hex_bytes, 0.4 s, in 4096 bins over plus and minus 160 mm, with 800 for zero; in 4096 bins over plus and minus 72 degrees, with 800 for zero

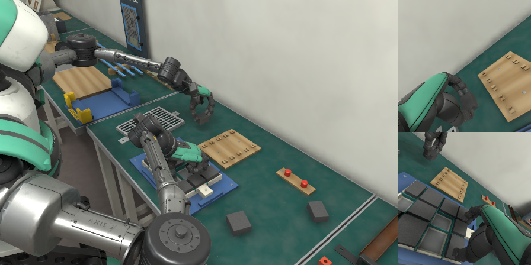R -45 603 650, 1 100 1, 87 -1 49, 63, tips 15 8 124, 24 86 125, 6 86 125, -10 40 66, -21 40 60. L 0 584 929, 2 100 1, -81 2 -59, 34, tips 15 -22 124, 24 -71 125, 7 -71 125, -10 -41 57, -21 -41 52. Base. Camera 670, -1 58 82, 100 2 0

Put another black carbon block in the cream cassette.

3109908037FB8038D458B8008008008008008008008008008008008008008008008F2BE08037FF8017EFCE38008008008008008008008008007F47F77F77F97F07F1800800800
